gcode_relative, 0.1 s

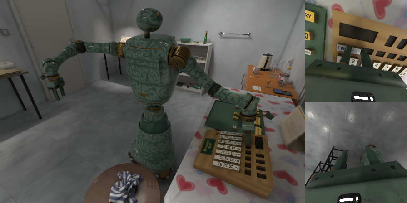R 531 -412 924, 0 0 -100, -81 -58 0, 55. L 165 691 839, -1 25 -97, 100 8 1, 30. Base. Camera 899 615 1369, -72 -50 -48, -57 82 -1

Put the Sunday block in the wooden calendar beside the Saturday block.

T2 G91 G1 X0.0 Y-1.1 Z4.2 A0.0 B0.0 C0.0 S40.9
